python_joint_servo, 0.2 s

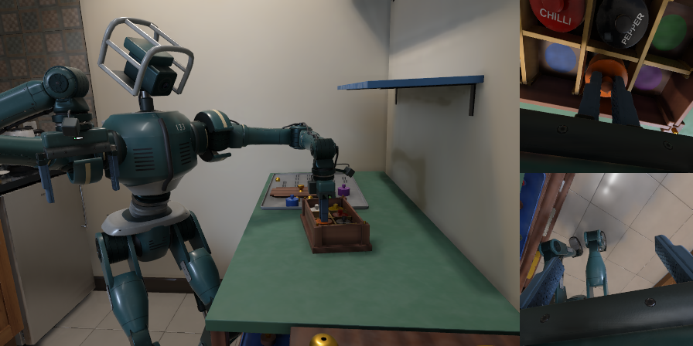R joints 115 62 -86 114 -68 109 -125, 372 -272 270, 0 0 -100, 0 -100 0, 110. L joints 75 70 -77 105 85 -90 -91, 428 360 67, -1 0 -100, 81 -59 -1, 14. Torso joints 310. Base. Camera 1141 -403 443, -78 58 -22, 60 79 -5
right.servo_j([2.003, 1.086, -1.498, 1.982, -1.188, 1.898, -2.173])
right.gripper.move(0.110)
left.servo_j([1.307, 1.222, -1.348, 1.835, 1.480, -1.576, -1.596])
left.gripper.move(0.014)
torso.move(0.310)
base.move(0.000, 0.000, 0.000)

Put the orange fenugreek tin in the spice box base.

left.servo_j([1.296, 1.222, -1.352, 1.835, 1.472, -1.561, -1.596])
left.gripper.move(0.010)
